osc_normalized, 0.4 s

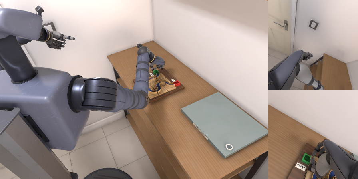R 685 -335 66, 14 10 -98, 56 -83 0, 4, tips 17 33 107, 18 58 108, 6 45 63, -10 42 56, -22 42 51. L 490 113 396, 61 -55 -57, -44 -83 33, 96, tips 15 12 123, 21 -106 124, 4 -106 125, -13 -107 122, -28 -104 102. Camera -324 -467 795, 72 23 -66, 19 -97 -13

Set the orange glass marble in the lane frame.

[0.055, 0.038, -0.064, -0.001, 0.000, 0.007, 1.00, 0.000, 0.000, 0.000, 0.000, 0.000, 0.000, 0.000, 0.000, 0.000, 0.000, 0.000, 0.000, 0.000, 0.000, 0.000, 0.000, 0.000, 0.000, 0.000, 0.000, 0.000, -1.00, 0.000, 0.000, 0.000, 0.000, 0.000, 0.000, 0.000, 0.000, 0.000, 0.000, 0.000, 0.000, 0.000, 0.000, 0.000]
